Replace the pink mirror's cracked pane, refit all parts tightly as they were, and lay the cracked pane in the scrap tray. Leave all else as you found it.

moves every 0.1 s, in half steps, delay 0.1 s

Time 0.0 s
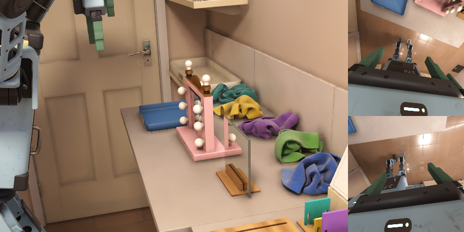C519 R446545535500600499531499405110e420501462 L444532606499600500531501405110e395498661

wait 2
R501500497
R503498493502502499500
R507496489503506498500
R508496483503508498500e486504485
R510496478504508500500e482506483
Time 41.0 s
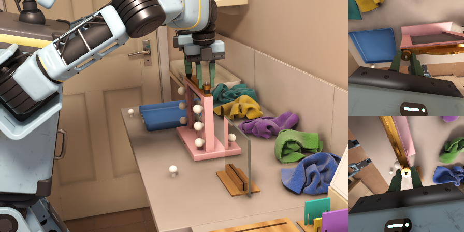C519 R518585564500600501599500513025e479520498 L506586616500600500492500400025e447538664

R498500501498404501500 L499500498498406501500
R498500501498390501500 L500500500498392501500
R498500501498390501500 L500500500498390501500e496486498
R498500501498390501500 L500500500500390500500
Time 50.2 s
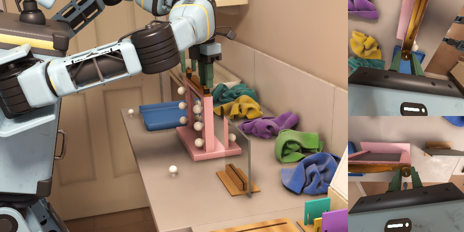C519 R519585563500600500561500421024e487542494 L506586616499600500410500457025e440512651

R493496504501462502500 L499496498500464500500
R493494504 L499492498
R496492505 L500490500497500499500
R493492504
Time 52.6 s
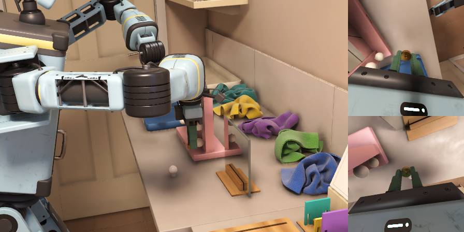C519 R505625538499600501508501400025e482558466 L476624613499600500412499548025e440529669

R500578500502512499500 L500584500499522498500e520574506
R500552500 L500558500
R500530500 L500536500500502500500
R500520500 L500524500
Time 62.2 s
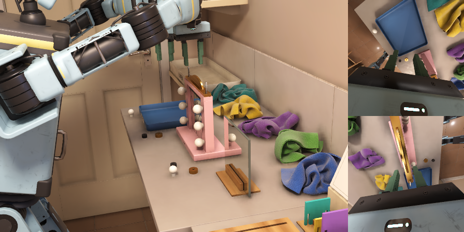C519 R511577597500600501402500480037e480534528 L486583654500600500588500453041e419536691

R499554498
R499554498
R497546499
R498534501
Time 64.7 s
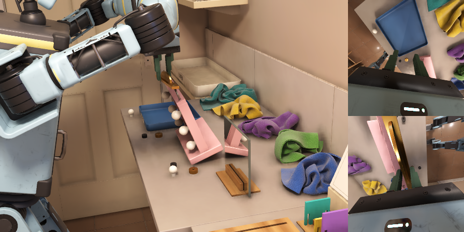C519 R485586585500600502402501480022e484533508 L486583654500600500588500453041e419537691

R445614476
R464656476e519570500
R514500503501500502500 L513502501
R514500503
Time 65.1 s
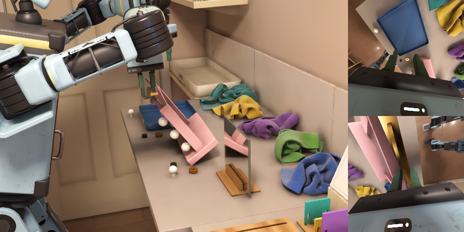C519 R474594582502600502402503482021e485535506 L484583654500600500588500453041e419537691

hold
hold
L498498501
hold
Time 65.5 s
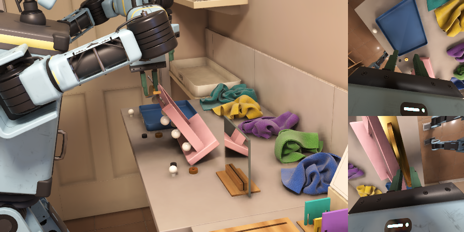C519 R475593582503600503402503482021e485535505 L486582653500600500588500453041e419536691

hold
R503506501500500500500
hold
L497502492494498499500
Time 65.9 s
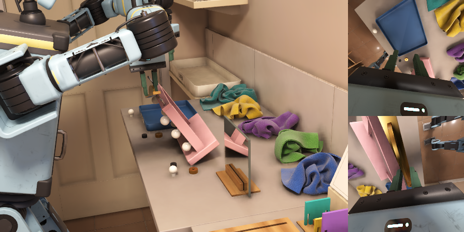C519 R475593582503600503402504482021e485535505 L486582654500600500588500453041e419536691

L490506469475496494500
L482508448458494489497
L479508436444492486500
L478506431436490484500e436546538
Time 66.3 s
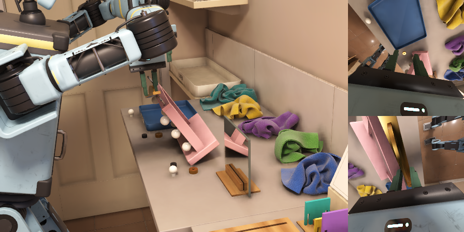C519 R476593582503600503402504482021e485535505 L483584647504599483589489456038e415540694

L478504431430488482500e428548536
L478500431428488484500
L478502431428490484500
L477498434430490482500
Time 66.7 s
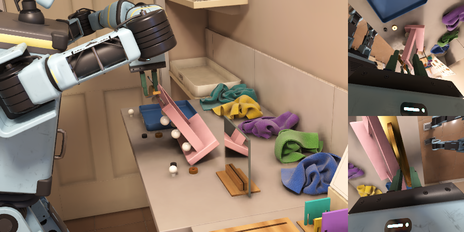C519 R475593582503600503402504482021e485534505 L478584630520573434589458481038e397554703

L477498437434490485500
L477500441442490487500
L481502451461492491500
L484504463480496494500
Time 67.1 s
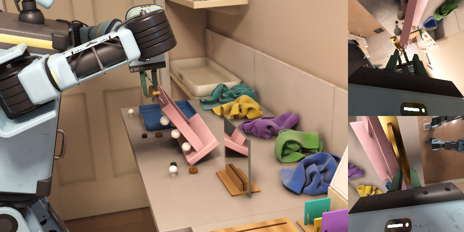C519 R475593582503600503402504482021e485535505 L472584616532534412584446510038e389562705

L492502479492498498500
hold
hold
hold
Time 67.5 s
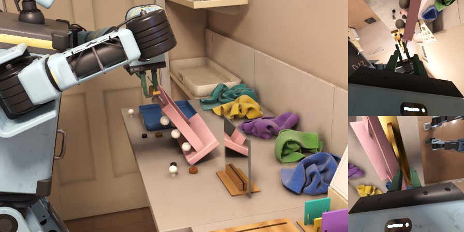C519 R476593582503600503402504482021e485534505 L471584613534529410583446514038e388563705

L500502500
L501504494500500500492
L507508481
L513512468500500500494
L516516462e541500493
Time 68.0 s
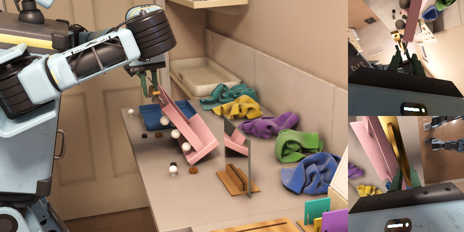C519 R475594582503600503402504482021e485534505 L471585610534529410583446514024e390564704

L516516462e542498492
L514514465e537502491
L512510474e528504492
L506506487497500499500e514502496
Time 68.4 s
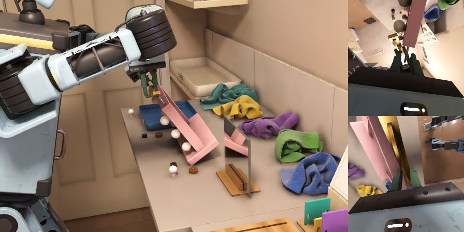C519 R476593582503600503402504482021e485534505 L475589601534528410583445514024e400564702

Le503498501
L501500502500500500500
L503498501500500500476
hold
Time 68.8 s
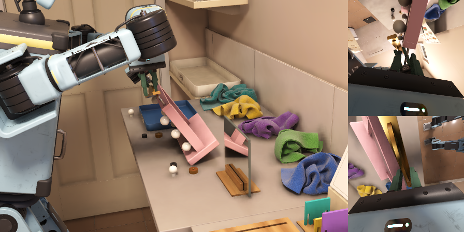C519 R475593582503600503402504482021e485535505 L475589601534528410583445515024e401564702

hold
hold
hold
hold
hold
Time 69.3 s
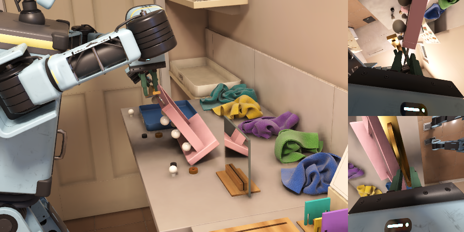C519 R475593582503600503402504482021e485535505 L475589601534527410583446515007e401564702

hold
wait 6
R497498499
R492490498
R486484497
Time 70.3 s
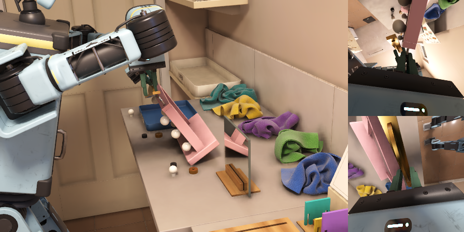C519 R475593582503600503402503482021e485534505 L475589601534527410583446515006e401564702

R482482497
R482486497
R482492497
R489496497
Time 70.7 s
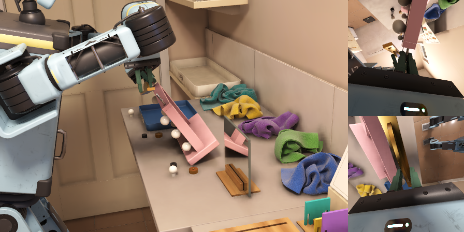C519 R471590581503600503402504482021e484533505 L475589601534527410583446515006e401564702

hold
R500500500
hold
L501502502
L506500501501500502500
L514498503500500507500
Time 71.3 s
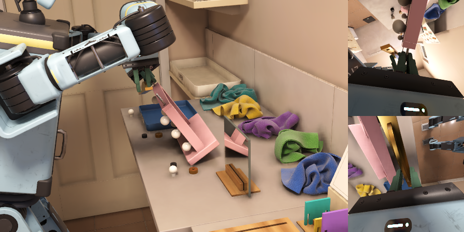C519 R470590581503600503402503482021e484532505 L475589601534527410583446515006e401564702

L522494505499500510500
L527494505499500513500
L534494505498500515500
L538494507497500518500
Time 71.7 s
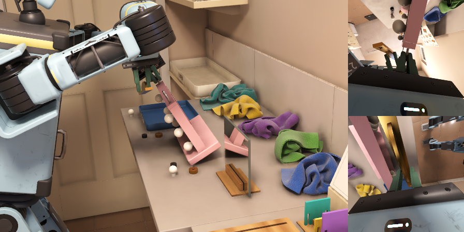C519 R470590581503600503402503482021e484532505 L480587602531529410587454515006e404563701

L539494506498500520500
L539496506498500520500
L539498506496500519500
L539498506496500519500
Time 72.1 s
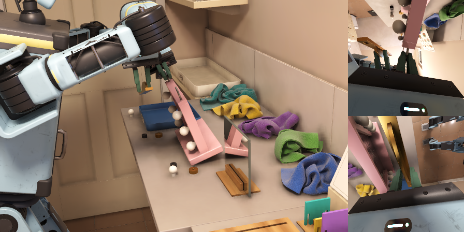C519 R470590581503600503402503482021e484532505 L489586603526532409594469516006e412561698

L538500507497500518500
L536502505497500518500
L536504505497500518500
L534506505498500515500
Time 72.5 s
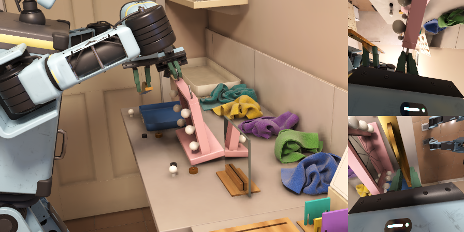C519 R470590581503600503402503482021e484532505 L499586605521533408598485517006e421561694

L527506505499500513500
L523506502499500513500
L518506503499500510500
L513506501500500507500
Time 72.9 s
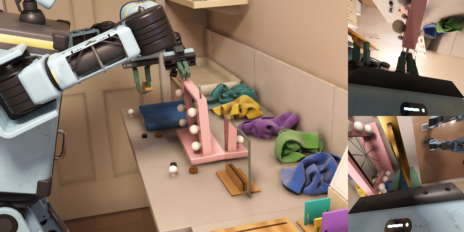C519 R470590581503600503402503482021e484532505 L505587606517533407598496517006e426561690

L507506500499502506500
L504506500500502504500
L504506500
L502504499501500502500
